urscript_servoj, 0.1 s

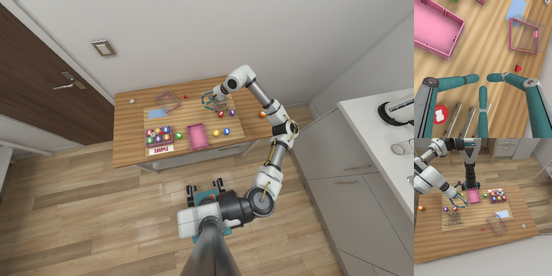R joints 88 47 -58 88 -87 85 -138, 653 -117 152, 25 45 -86, 97 -10 23, 16, tips 0 -14 200, 12 7 200, -13 7 200. Torso joints 249. Base. Camera 147 -19 897, 35 -7 -93, -21 -98 0
servoj([1.5279, 0.8154, -1.0184, 1.5334, -1.5185, 1.4900, -2.4098])
rq_move(231)
set_thumb([0.000, -0.014, 0.200])
set_index([0.012, 0.007, 0.200])
set_middle([-0.013, 0.007, 0.200])
set_torso([0.249])
set_base([0.000, 0.000, 0.0000])

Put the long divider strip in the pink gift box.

servoj([1.6813, 0.8316, -1.2090, 1.4968, -1.7383, 1.5536, -2.4984])
set_thumb([0.000, -0.015, 0.200])
set_index([0.013, 0.008, 0.200])
set_middle([-0.013, 0.008, 0.200])
